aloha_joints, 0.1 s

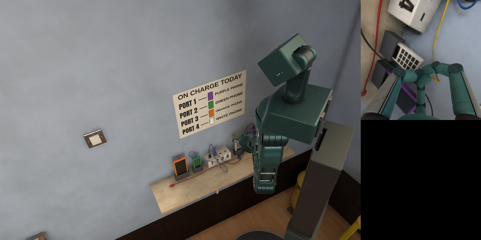R joints 60 -3 110 10 -88 -27, 363 -325 117, 75 -45 -48, 41 -25 88, 10, tips 0 14 124, 10 6 137, -12 7 137. Torso joints 817. Base. Camera -116 713 1285, 51 -57 -65, -81 -58 -12
[1.046, -0.058, 1.917, 0.183, -1.529, -0.480, 0.07, 0.000, 0.014, 0.124, 0.010, 0.006, 0.137, -0.012, 0.007, 0.137, 0.817, 0.000, 0.000, 0.000]

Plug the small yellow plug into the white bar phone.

[1.046, -0.057, 1.900, 0.182, -1.518, -0.481, 0.07, 0.000, 0.014, 0.125, -0.012, -0.007, 0.115, 0.011, -0.006, 0.114, 0.817, 0.000, 0.000, 0.000]
